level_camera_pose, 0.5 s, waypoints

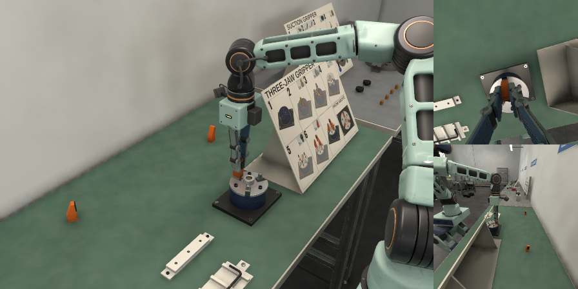R 58 608 866, 1 100 -1, 61 0 79, 15. Base. Camera 1573, 0 54 84, 100 0 0
R514652467501600499561500579015 B500500500

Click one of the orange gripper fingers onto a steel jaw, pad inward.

R514651467500600499561501580000
